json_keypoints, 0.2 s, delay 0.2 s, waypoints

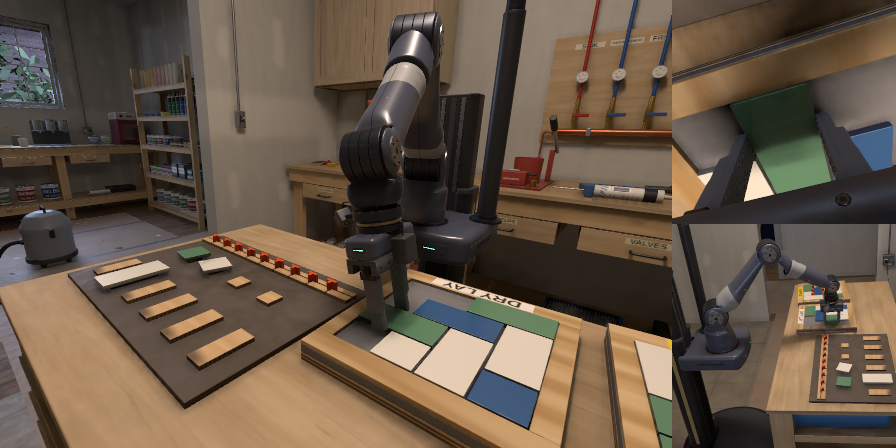R 583 210 40, -1 21 -98, -100 -2 0, 54. Base. Camera 968 419 290, -75 -61 -27, -63 77 2
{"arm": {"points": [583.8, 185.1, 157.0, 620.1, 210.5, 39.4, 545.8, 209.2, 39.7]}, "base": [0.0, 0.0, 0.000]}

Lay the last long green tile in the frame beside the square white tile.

{"arm": {"points": [583.7, 184.7, 157.2, 623.5, 210.3, 39.7, 542.1, 208.8, 40.0]}, "base": [-0.1, -0.4, 0.000]}
